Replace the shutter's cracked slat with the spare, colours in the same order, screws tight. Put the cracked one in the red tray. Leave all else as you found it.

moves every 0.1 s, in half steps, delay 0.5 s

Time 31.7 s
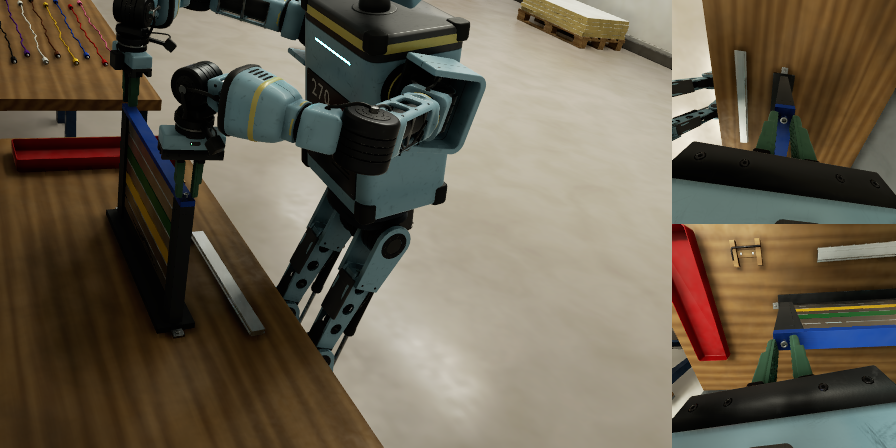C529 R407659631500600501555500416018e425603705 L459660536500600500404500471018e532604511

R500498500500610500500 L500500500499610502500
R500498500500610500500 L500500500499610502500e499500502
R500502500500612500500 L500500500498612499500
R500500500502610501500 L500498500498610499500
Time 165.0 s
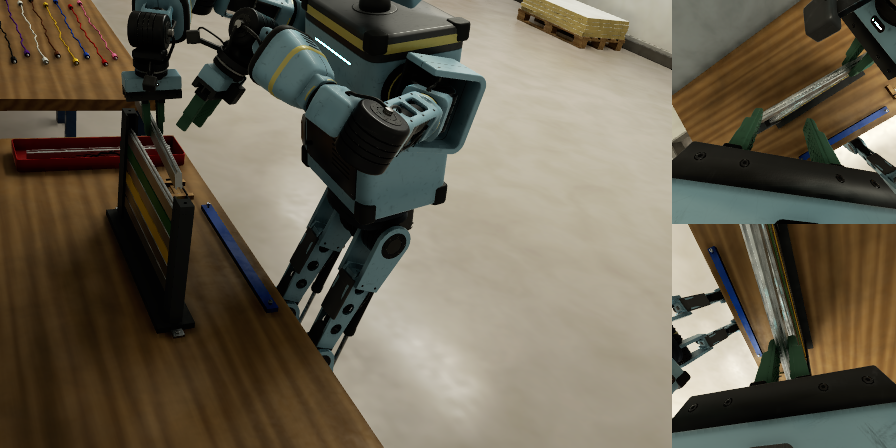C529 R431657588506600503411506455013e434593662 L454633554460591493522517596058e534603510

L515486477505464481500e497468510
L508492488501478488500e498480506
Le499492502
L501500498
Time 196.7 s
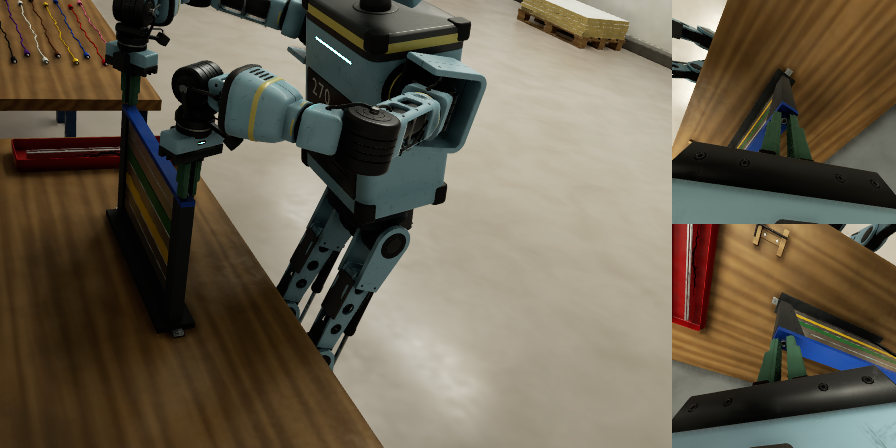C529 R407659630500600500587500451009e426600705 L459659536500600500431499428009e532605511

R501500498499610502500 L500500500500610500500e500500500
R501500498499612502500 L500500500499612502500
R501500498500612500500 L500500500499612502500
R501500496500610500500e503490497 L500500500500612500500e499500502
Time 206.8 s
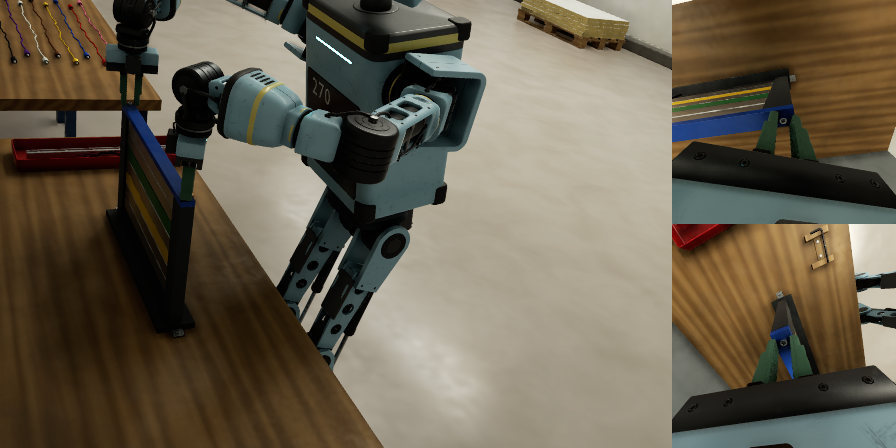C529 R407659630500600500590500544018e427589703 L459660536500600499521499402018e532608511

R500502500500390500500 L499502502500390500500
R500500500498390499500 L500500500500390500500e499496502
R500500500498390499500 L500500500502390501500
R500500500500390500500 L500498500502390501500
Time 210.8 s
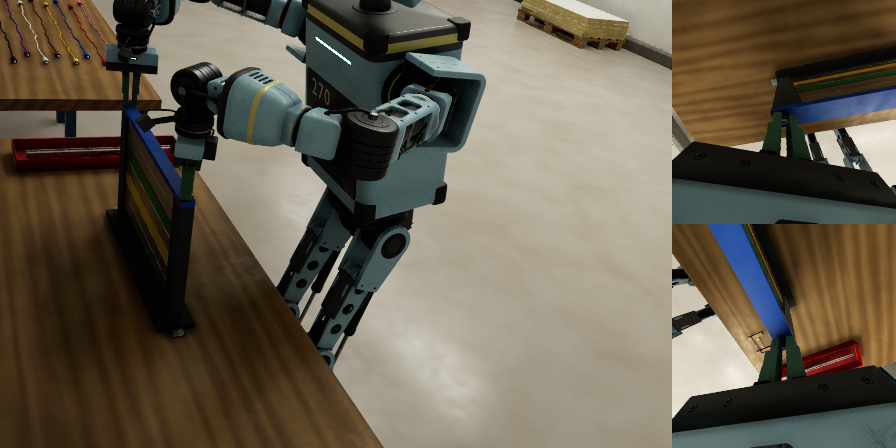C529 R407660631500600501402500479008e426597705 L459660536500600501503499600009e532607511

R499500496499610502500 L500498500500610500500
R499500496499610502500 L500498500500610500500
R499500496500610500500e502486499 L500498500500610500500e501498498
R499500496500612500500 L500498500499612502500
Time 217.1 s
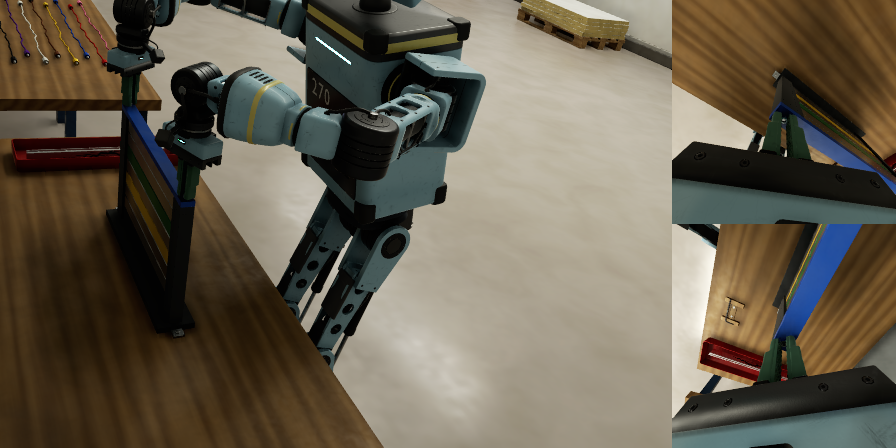C529 R407660631499600500452500412009e426599705 L459660536500600500427500569009e532607511

R499500496499610502500 L500500500500610500500
R499500496499612502500 L500500500500612500500e502500501
R499500496499610502500 L500500500500610500500
R499500496499610502500e502488499 L500500500500612500500
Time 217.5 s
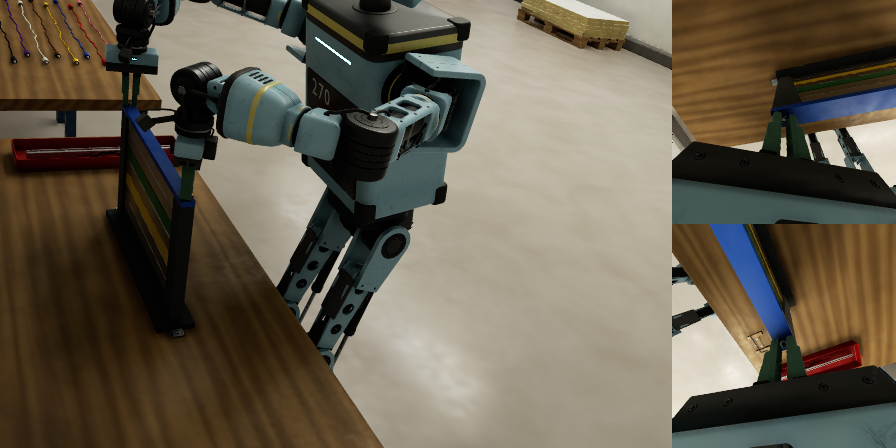C529 R407660631500600501405500468009e426597705 L459660536500600500493500600009e532607511

R499500496499610502500 L500500500500610500500
R497500495499610502500 L501500498500610500500e502498499
R497500495499610502500 L501500498500612500500
R497500497499612502500 L501500498499612502500
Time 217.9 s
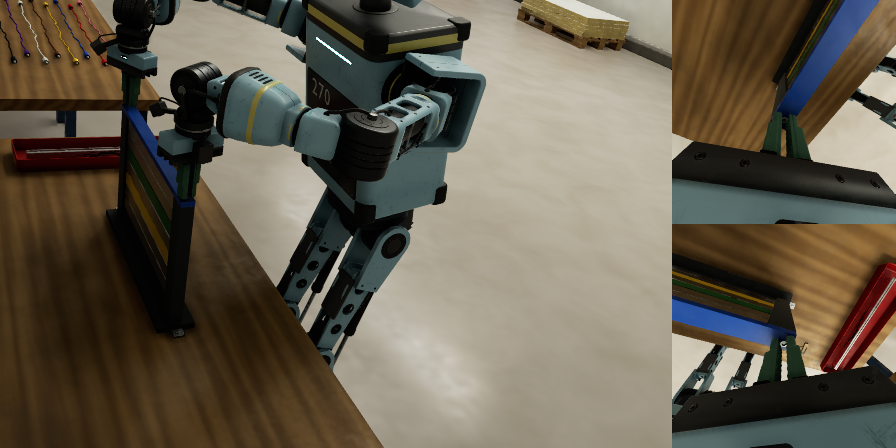C529 R407660631500600501419499559009e426596704 L459660536501600500577500564008e532607511

R497500497499610502500e502486499 L501500498499610502500e502498499
R499500498499610502500 L501500498498610499500
R499500498500612500500 L501500498498612499500
R499498498500612500500 L501502498500612500500
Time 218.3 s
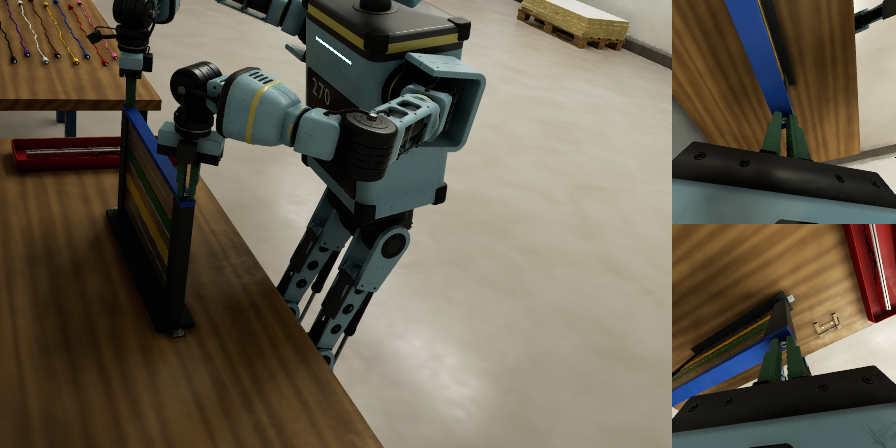C529 R407660631501600501480499598009e426594704 L459660536501600500600499495009e532607511

R499498498500610500500e504484495 L501502498500610500500e502498499
R499498498500602500500 L501502498500602500500
R499498498500564500500 L501500498500564500500
L501500498500522500500
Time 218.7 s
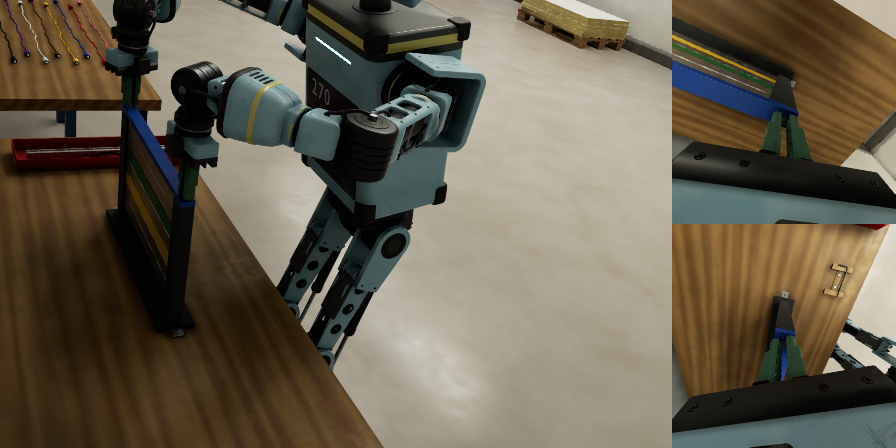C529 R407660631500600500568500573009e427592704 L459660536500600500554500416009e532607511

hold
R501498498500500500500
hold
hold
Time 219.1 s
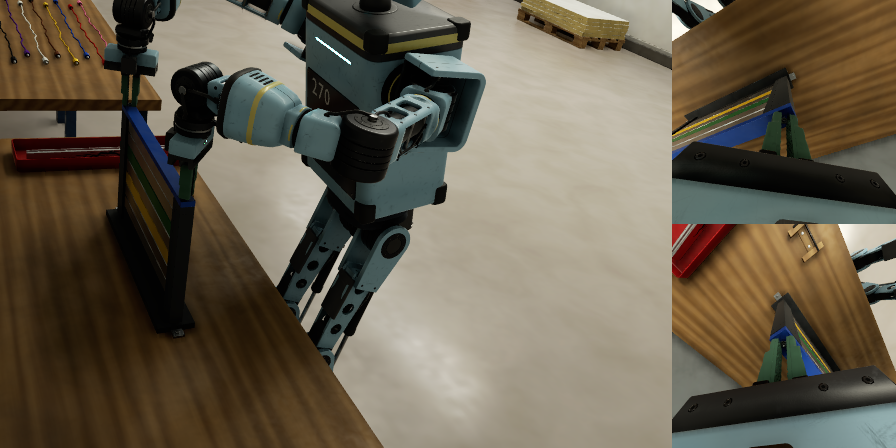C529 R407660631500600499600500505009e427589703 L459660536500600500480500402009e532608511

R501498498500452500510
R501498498500406500509
R499500502500390500500
R499500502498390499500
R500502500498388499500e499506502
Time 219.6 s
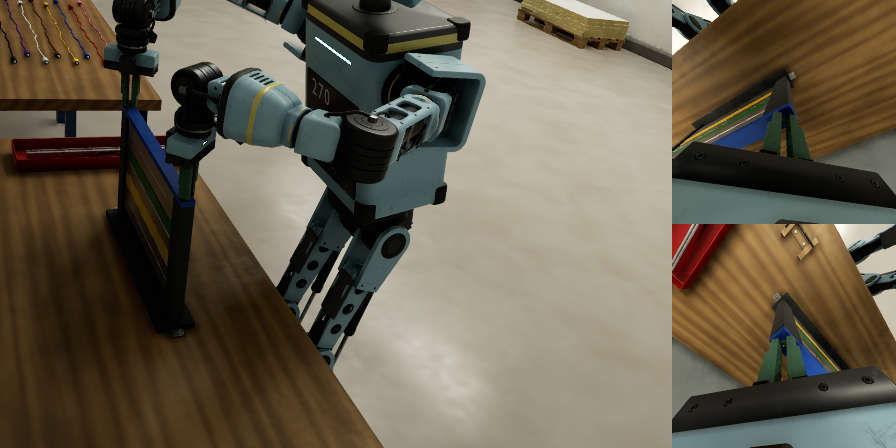C529 R407660631500600500600500501009e427589703 L459660536500600500476500403009e532608511

R500502500500390500500
R500500500500390500500
R500502500500390500500
R500500500498390499500
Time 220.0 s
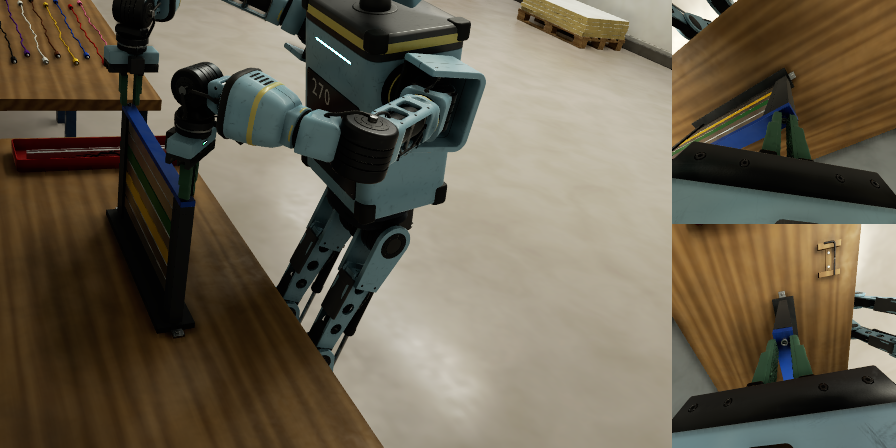C529 R407660630500600500578500563018e427591703 L459660536500600500476500403009e532608511

R500500500498390499500
R500500500500390500500e499502502
R500500500500390500500
R501500498498390499500
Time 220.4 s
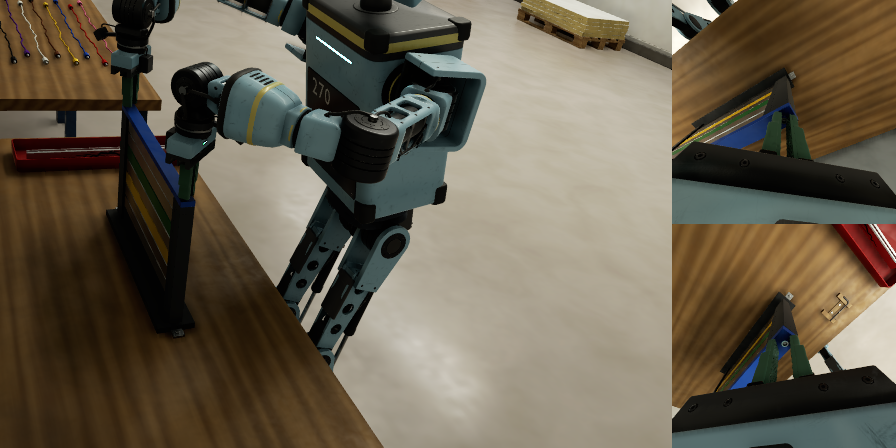C529 R407660630501600500515500599018e427593704 L459660536500600500476500403009e532608511

R500500500498390499500
R500500500500388500500e500504500
R500500500500388500500
R501500498498390499500
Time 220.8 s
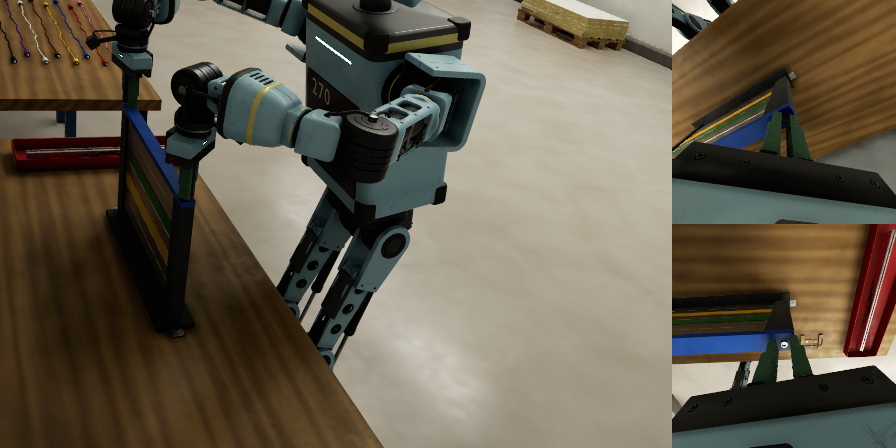C529 R407660631500600501429500570018e426595704 L459660536500600500476500403009e532608511

R500502500498390499500
R500500500500388500500e499502502
R500500500500388500500
R501500498500388500500
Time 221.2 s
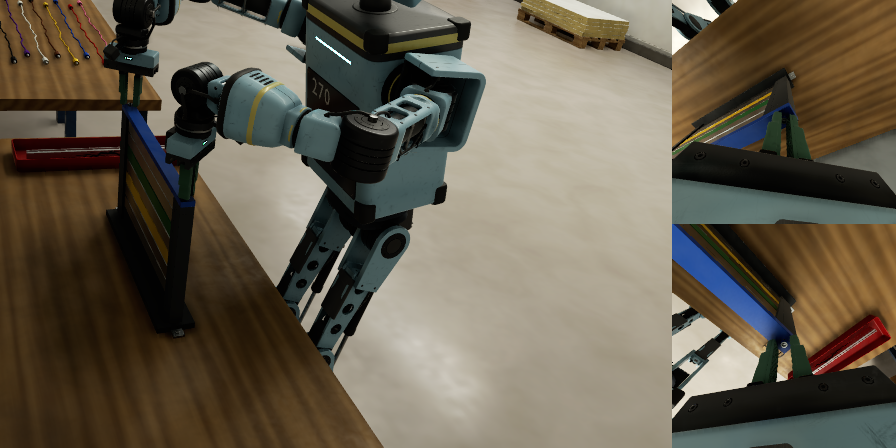C529 R407660631500600501400500493018e426597704 L459660536500600500476500403009e532608511

R498500499500390500500
R498500499498392499500e499502502
R500500500499390498500
R502500501500390500500
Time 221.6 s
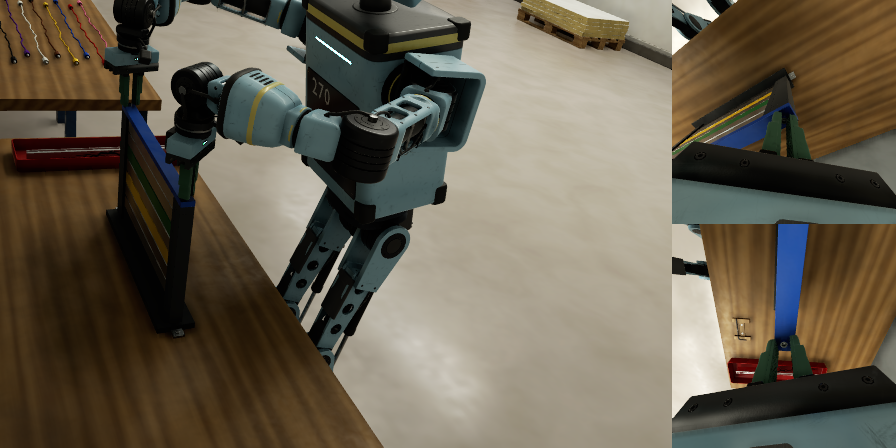C529 R407660631500600500439500421018e426598705 L459660536500600500476500403009e532608511

R500500500500390500500
R500500500500388500500e500502500
R501500498500396500500
R501500498500436500500
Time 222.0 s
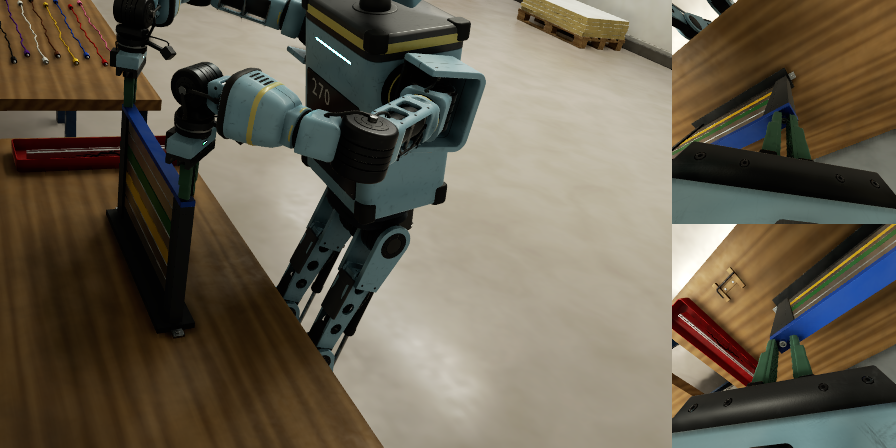C529 R407660631500600499519500402018e426600705 L459660536500600500476500403009e532608511

R500500500500488500489
R500500500500544500500
R500500500500588500500
R501500498500608500500e501490498
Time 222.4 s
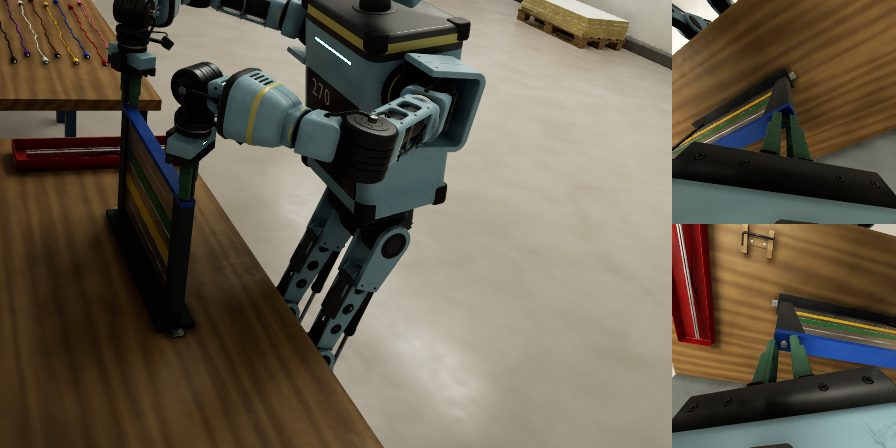C529 R407660631500600500586500448018e425601705 L459660536500600500476500403009e532608511

R501500498502612501500
R501500498500610500497
R501500498500610500500
R501500498500612500500
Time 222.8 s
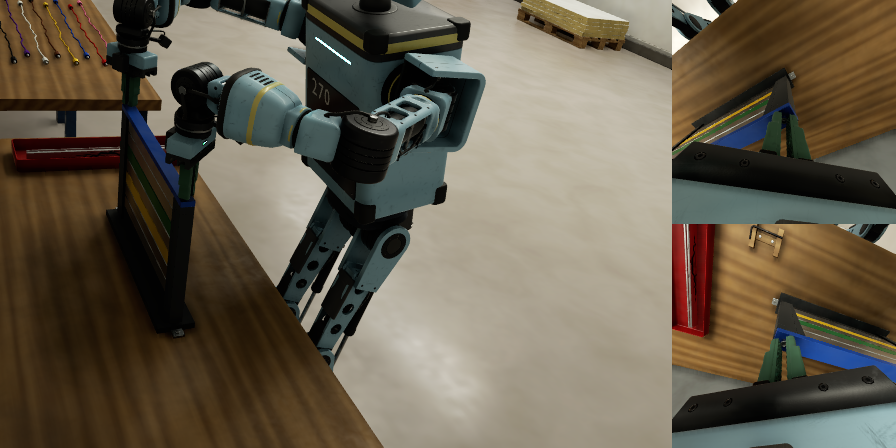C529 R407660631500600500582500443008e425601705 L459660536500600500476500403009e532608511

R501500498500612500500e502490499
R501500498500610500500
R501500498500608500500
R501500498500612500500
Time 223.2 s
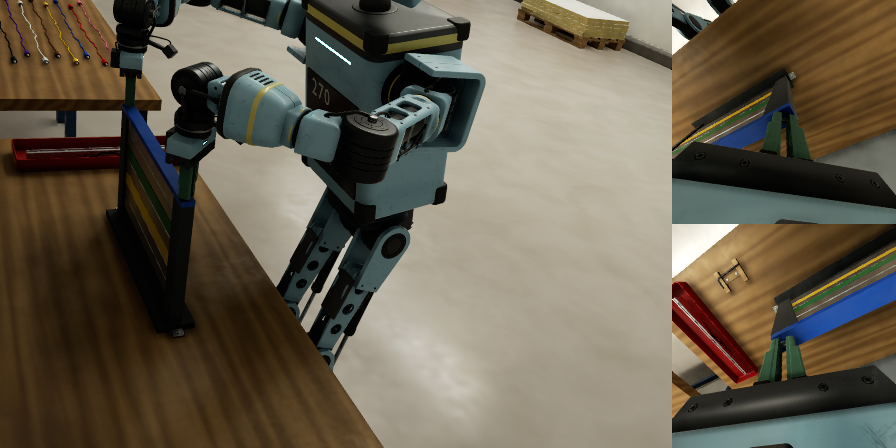C529 R407660631500600500513500401008e426600705 L459660536500600500476500403009e532608511

R499500498502612501504e501490498
R498500499502610501500
R500500500500610500500
R500500500500612500500
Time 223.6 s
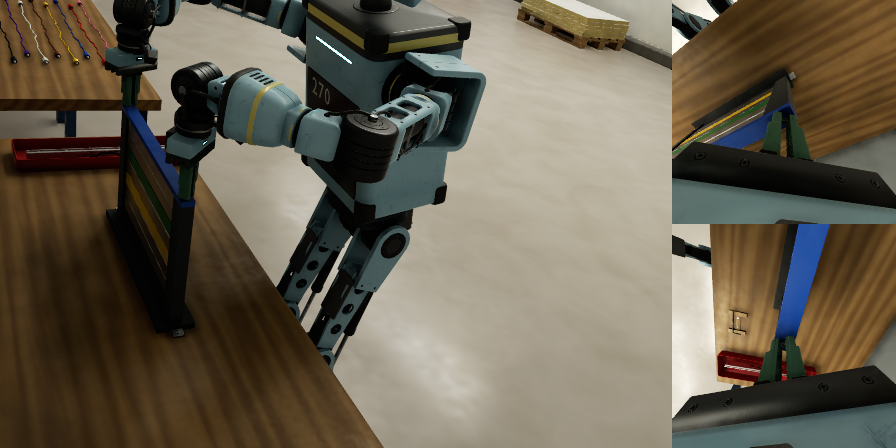C529 R407660631500600500442500418008e426598705 L459660536500600500476500403009e532608511

R500500500502610501500e501488496
R501500498502610501500
R501500498502612501500
R501500498500612500500
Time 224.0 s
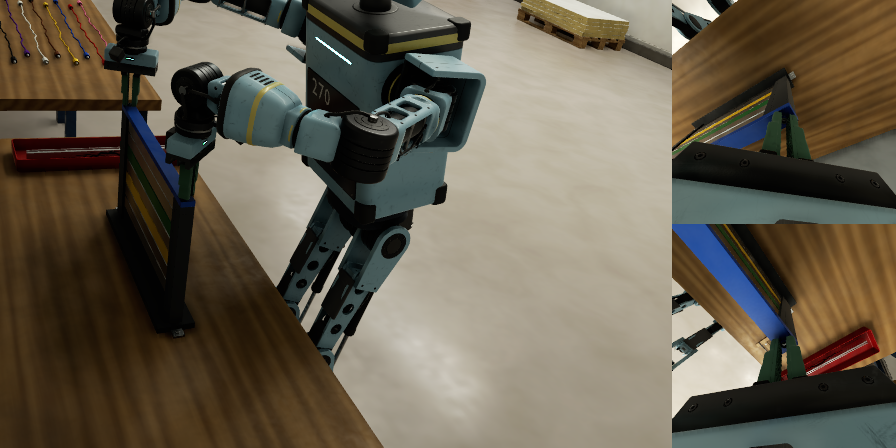C529 R407660630500600500401500489009e426597704 L459660536500600500476500403009e532608511

R501500498500610500500
R502500499500610500500e503486497
R503500497500612500500
R501500496502612501500
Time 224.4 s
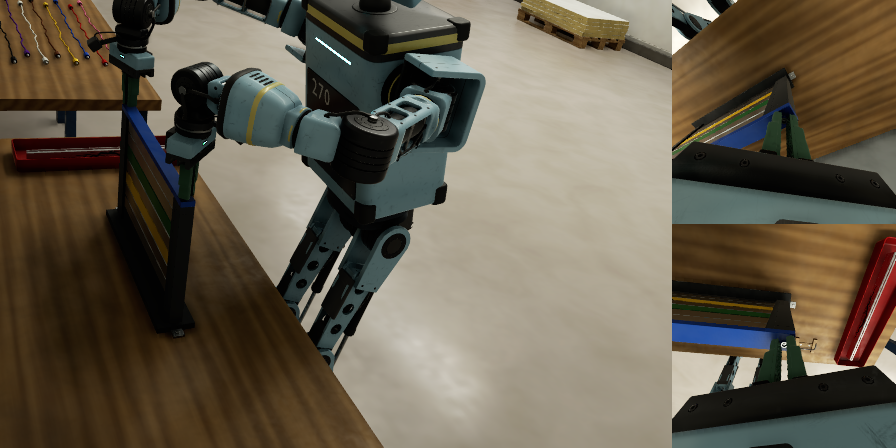C529 R407660631500600500433500574009e426595704 L459660536500600500476500403009e532608511

R501500496502612501500
R499500496500612500500
R499500498500610500500e502486499
R499500498499612502500
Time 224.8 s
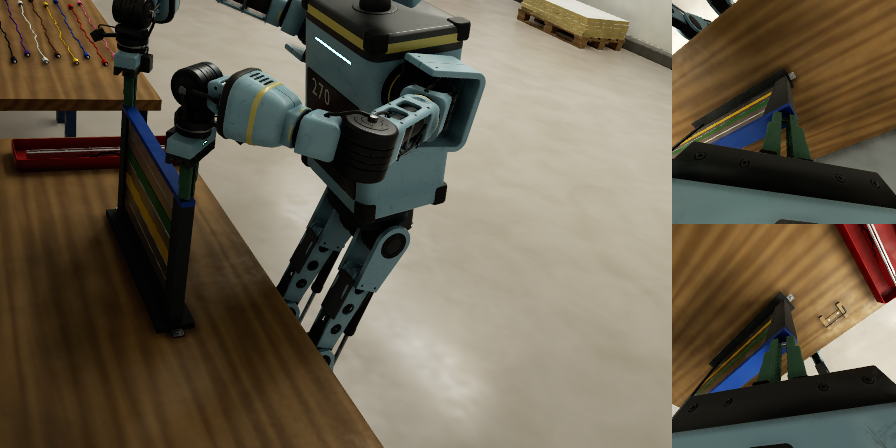C529 R407660631500600500512500599009e426594704 L459660536500600500476500403009e532608511

R499500498499604502500
R498500499500564500500
hold
hold
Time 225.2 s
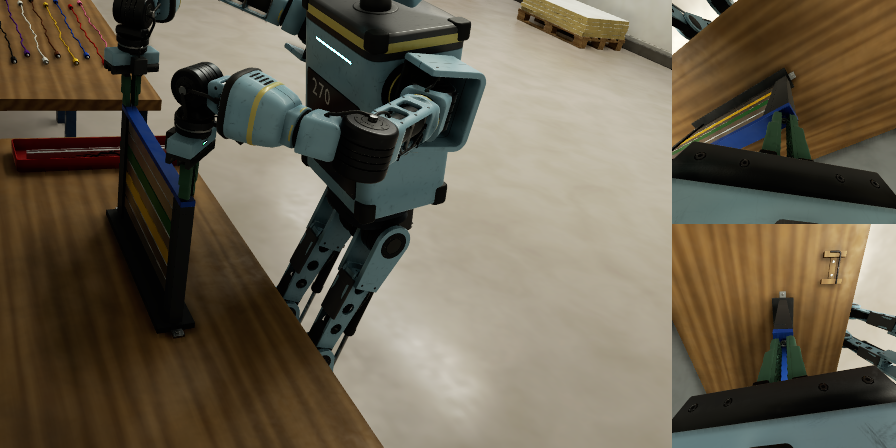C529 R407660631501600500582499557009e427592704 L459660536500600500476500403009e532608511

hold
hold
hold
R499498502
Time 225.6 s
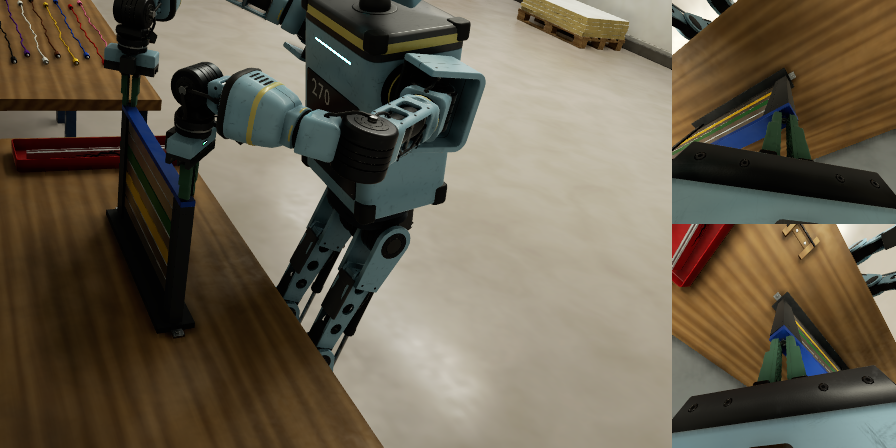C529 R407660630500600499600500502008e427589703 L459660536500600500476500403009e532608511

hold
hold
R499498502500500500538 L500500500499500502537
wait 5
R500490500 L500492500
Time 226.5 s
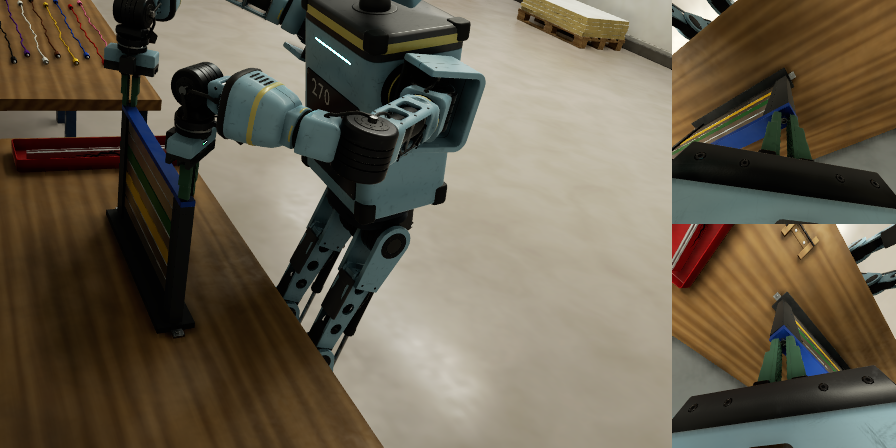C529 R407660630500600499600500501010e427589703 L459660536499600500476500403017e532608511

R500476500 L498476499
R501466502 L498466499
R501464502 L499464502
R501472502 L499472502
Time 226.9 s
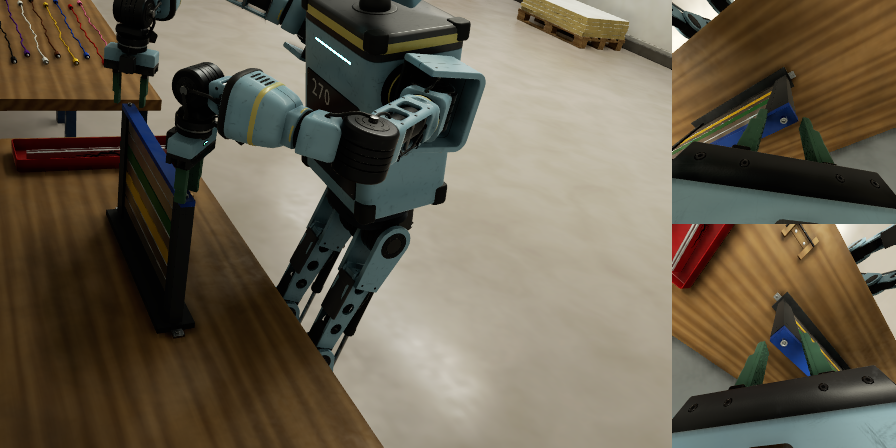C529 R407660631500600499600500501046e427589704 L459660536499600500476500403046e532608511

R500488500
hold
hold
hold
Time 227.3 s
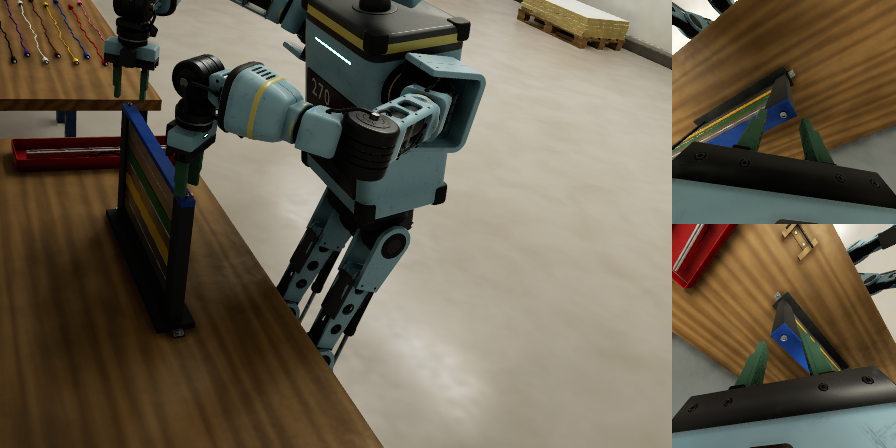C529 R407655631500600499600500501046e428587704 L458655536499600500476500403046e532606511

hold
hold
hold
hold
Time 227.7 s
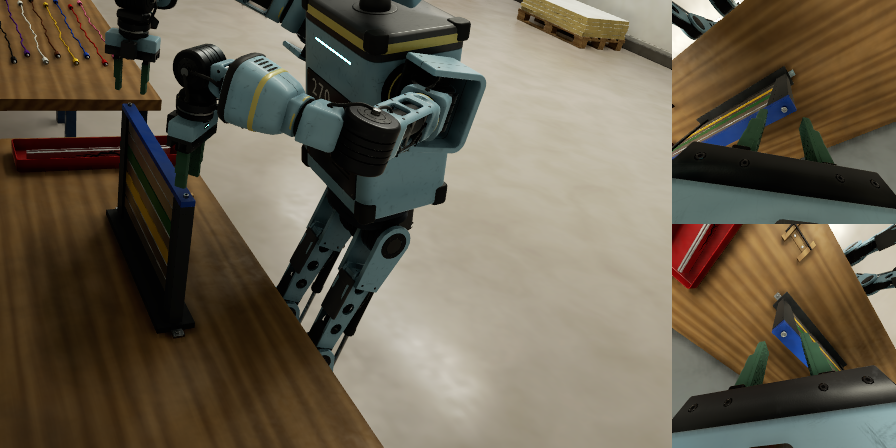C529 R407652631500600499600500501046e428586704 L458652536499600500476500403046e532605511

hold
hold
L500502500
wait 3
R512508501491490493469 L508488486500496500500
R526516503481480484500 L516480471502492501540
R546524505467468476500 L521480469505482504540e535490485
R563526505452458472500 L525484470511468505540e544492483
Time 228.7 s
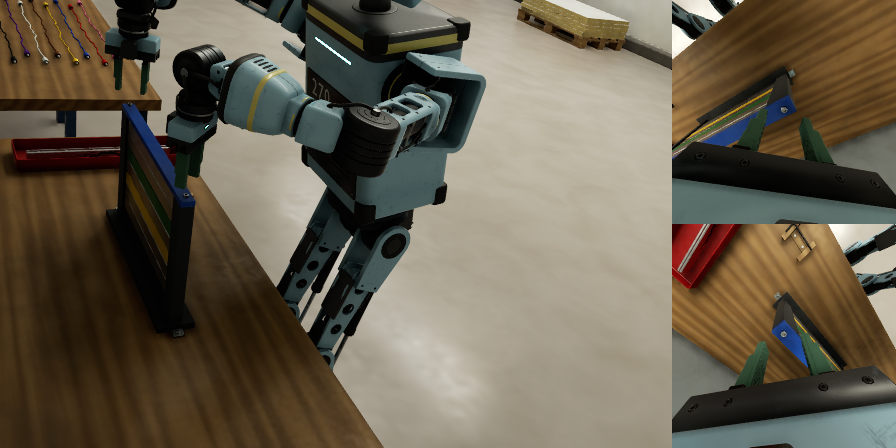C529 R407652631500600499600500501046e428586704 L458652536499600500476500403046e532605511

R576522504435456472500 L526486472517452507536
R578510503422462476500 L527490476521442506500
R569502505415474485500 L527498478524436505500
R553492504412488494500 L524498480526434503500
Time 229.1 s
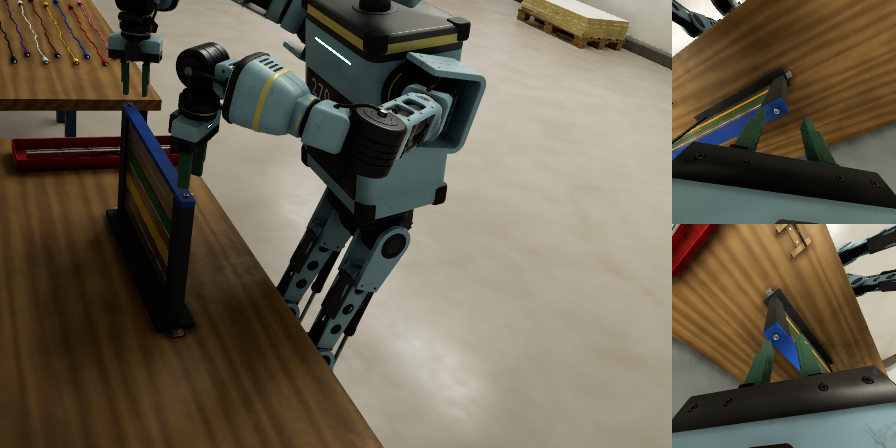C529 R411654631508599490599493512024e428589708 L460650532499600501480501402057e534604510

R526498509423506508500 L524498482527440501500
R500508516438524520500 L521498485523448498500
R485522523451534526500 L518498486524448496500e543502493
R472558542473546536500 L521498485528444495500e547502494
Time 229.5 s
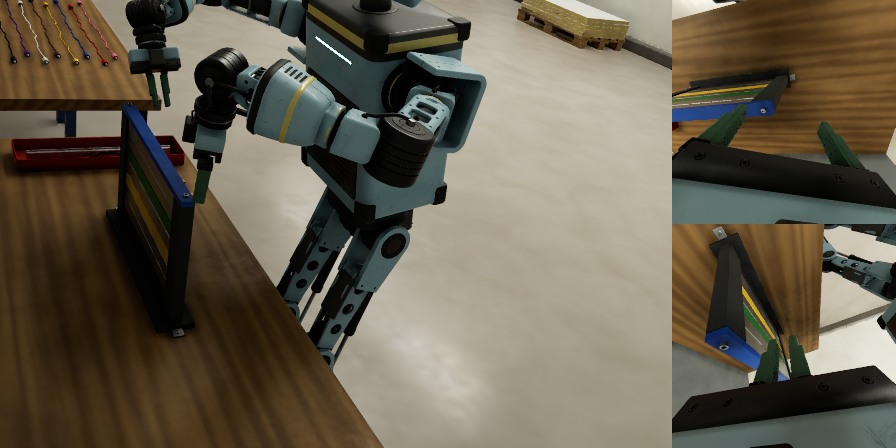C529 R426658632533583456589488543015e431604729 L466647527492599511512512401100e545605506

R462582554495552542500 L524498482531444494500e547506496
R474560541502534530500 L516498488522462496500
R490532520505514512500 L506500493511482497500
R495520511507506504500 L501502496505492497500
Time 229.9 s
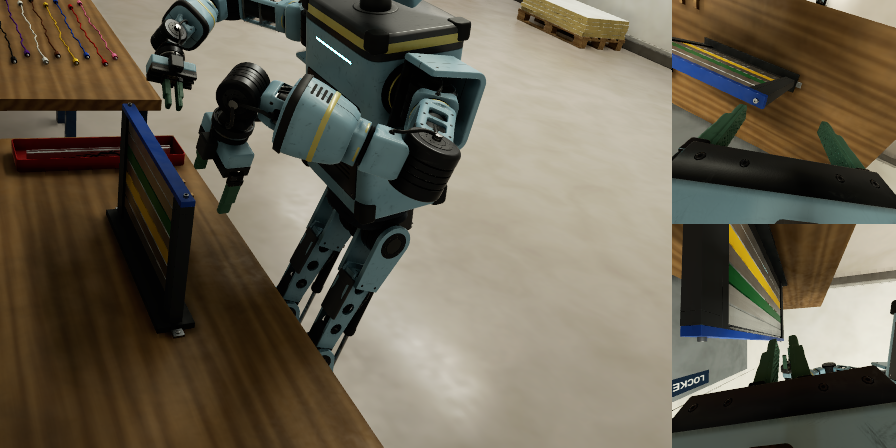C529 R432658634528548417590518540015e444616750 L471647523483596524554529421100e556607503

R496512505505504504500e489478495 L501500496504492499500
R501514504503504503500e485472487 L504498499504492499500
R500514508505506504500e483468487 L504498499505494497500
R496512513505506505500e490472491 L503498497504494499500
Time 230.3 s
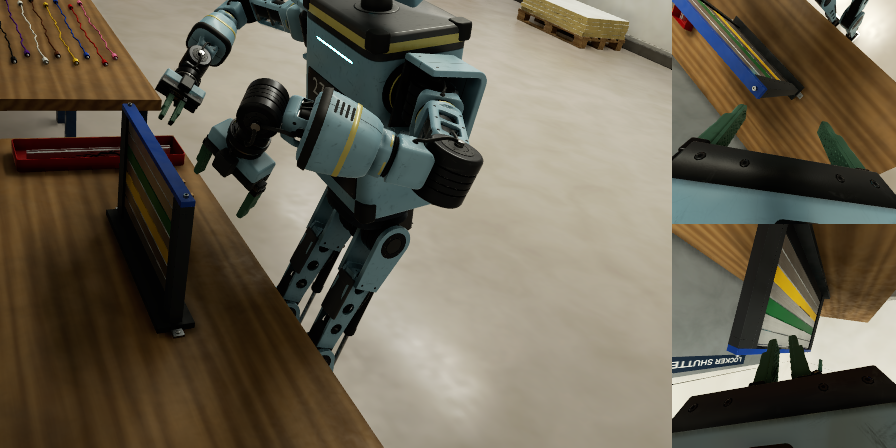C529 R427670643489540409589545509015e454618760 L475646520475591534580539454100e565608503

R494516515507506506500e495486495 L503502497504492499500
R497514512505504504500 L502498499504492499500
R501518511506504502500e500502500 L502500499505492497500
R500514508505504504500e500502500 L503500497505492497500
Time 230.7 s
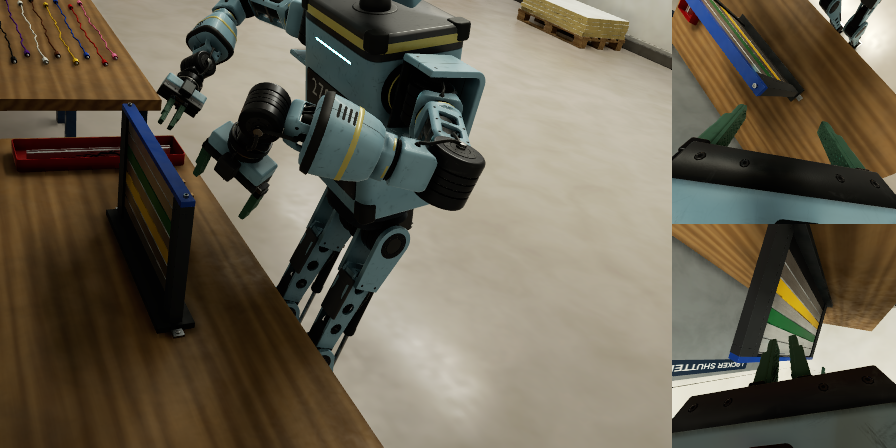C529 R427674645483543411588547506015e452614759 L476646519474589537583540462100e567609503

R498514508505504505500 L503500497504494499500
R498514508505504505500 L503498497504494499500
R500514508505504504500 L504500499505492497500
R500514508505504504500 L504500499505492497500
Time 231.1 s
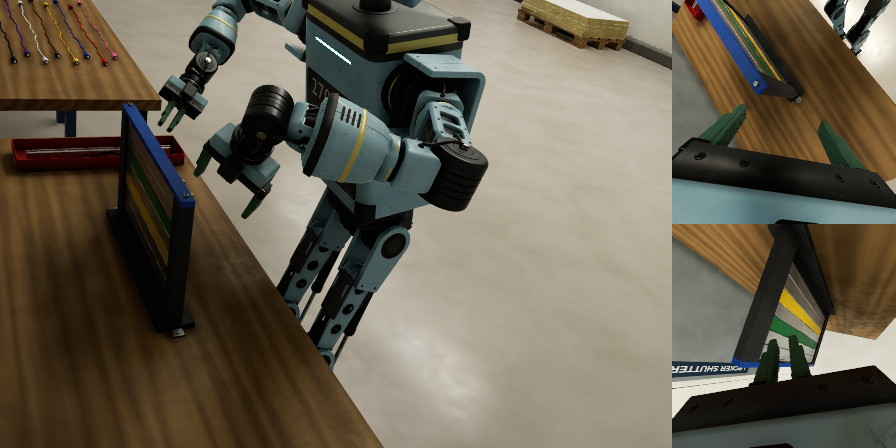C529 R426677648478546414587550504015e451610758 L476646518473588538586540468100e568609503

R500514508503504503500 L503500497504492499500
R500522515507506504500 L504500495507488498500
R504546532520510510500 L510498493519476493500
R510570546534512514500 L518498488528464489500
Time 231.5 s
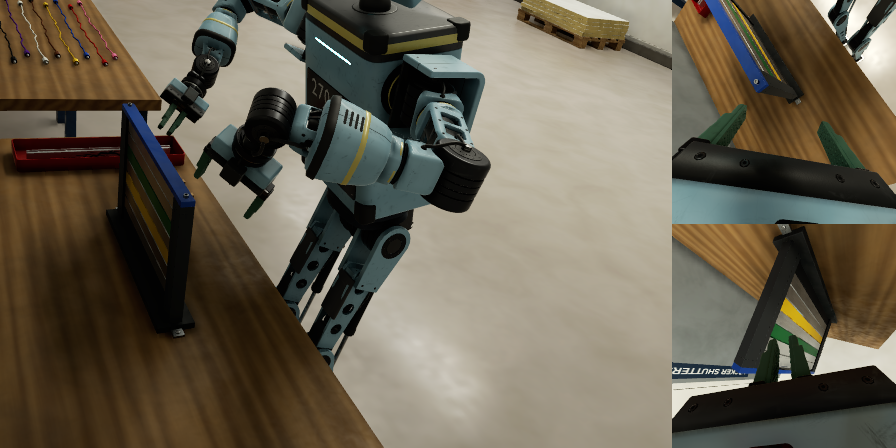C529 R425680649474548416585553504015e451610758 L477646518472587540588540475100e569609502

R519584557542512514500 L521498485533456486500
R531594569552510515500e487526486 L524496482538450482500
R542598574559506510500e483536479 L526496480543448479500
R550592572560500506500e478538473 L524496480544450477500
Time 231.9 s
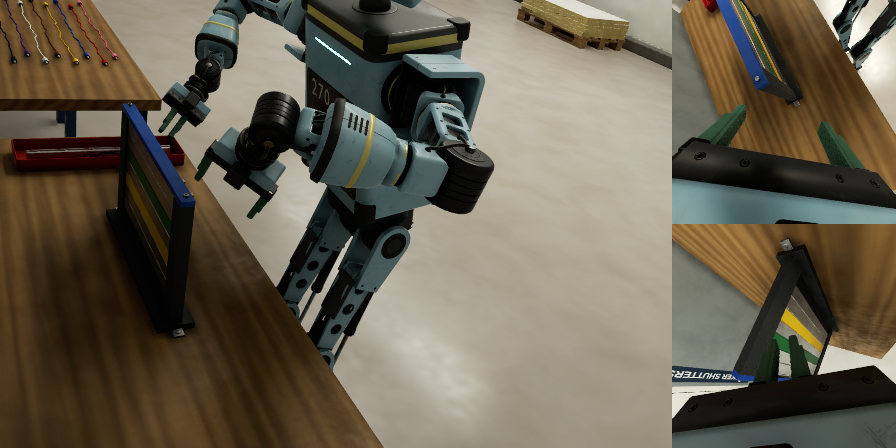C529 R425685653468552421583556503015e451611758 L478646517470586542591539485100e570610502

R551576562553498502500e481540472 L521496483539458478500
R541552545542498499500e486534477 L516498488530470483500
R527530528527496499500e492522485 L508498492519482491500
R513516514
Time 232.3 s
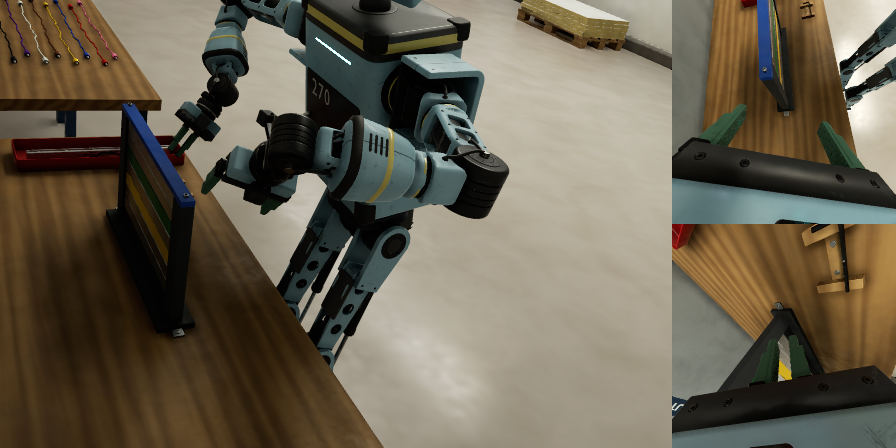C529 R430704667456572446578561517015e449615756 L483645514463577553593526527100e577611503

R501504502502500499500
hold
hold
R500500500
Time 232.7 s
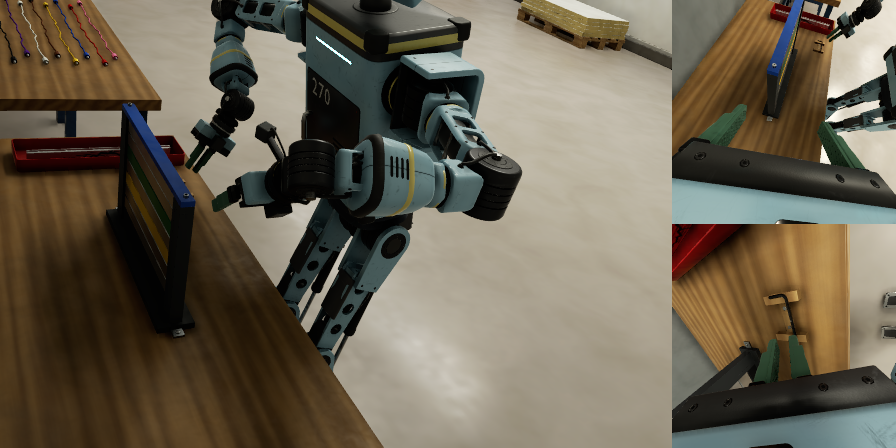C529 R440718679456586474576551540015e446623751 L487644510457567560582502557100e583611504

hold
hold
R494512498e501510498
R487528496e502522494
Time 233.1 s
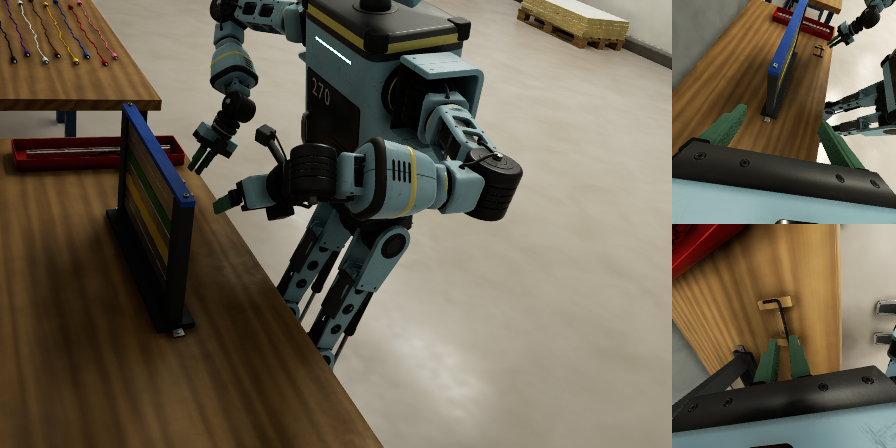C529 R441719680456587476576550542015e445624750 L487644510457567561581500558100e584611504

R479544492e499532489
R474552491e498538485
R477548492e500534485
R482534491
R488524492
R493518496
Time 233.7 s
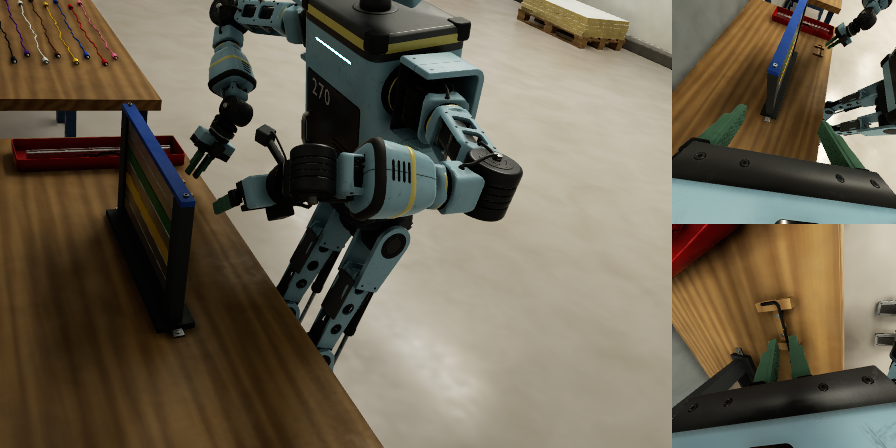C529 R439724679456587476576550541015e445626749 L487644510457567561582500558100e584611504

R495508496
R495508496498500501485 L500500500
hold
hold
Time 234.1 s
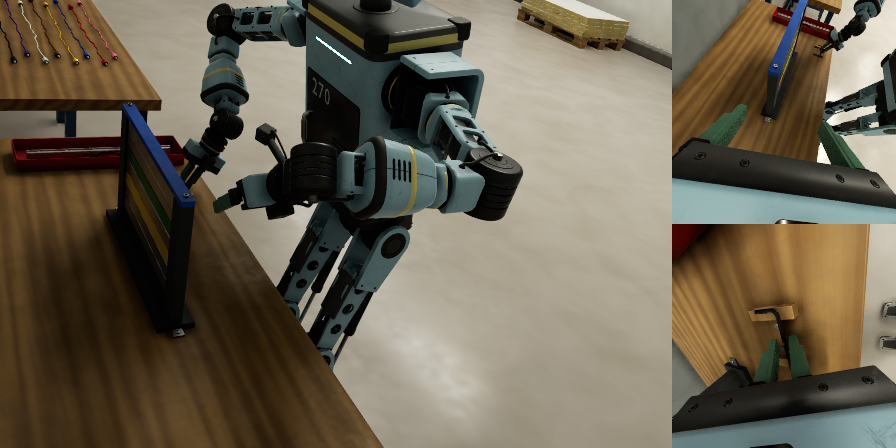C529 R434733677456587476576550542015e445633746 L487644510457567561582500558100e584611504

R496506499500500500500
hold
hold
R498494499
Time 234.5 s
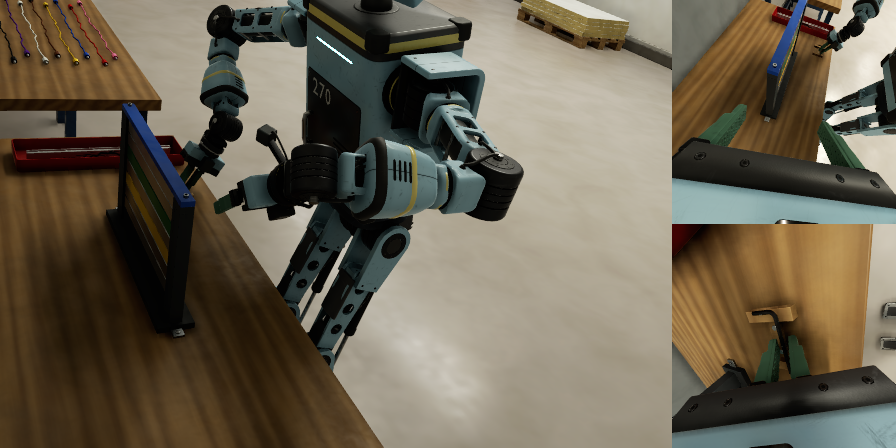C529 R435734677456587476576550542007e444634745 L488644510457567561582500558100e584611504

R498480501
R488466507500506500500
R479458517501514498500
R466438526501524496500
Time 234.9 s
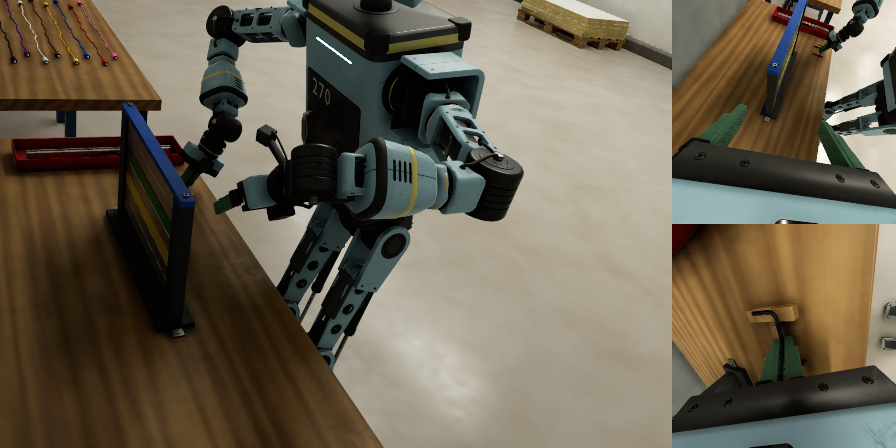C529 R434734677456586476576550541004e444634745 L488644510457567561582500558100e584611504

R453418535500532494500
R446404537498540493500
R443394534494548490500
R445390524492552483500
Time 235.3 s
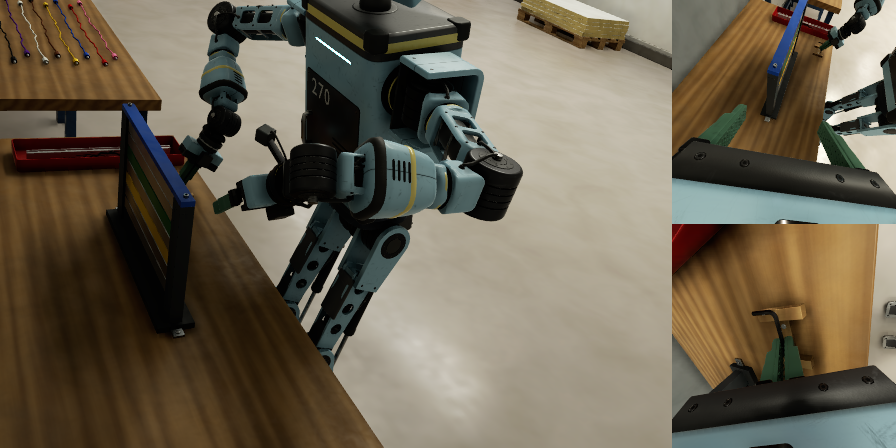C529 R432729678455587478577550539004e445632747 L488644510457567561582500558100e584611504

R448388515489556478500
R453390497485558473500
R458394478478560469500
R467404454473558463500e467472470
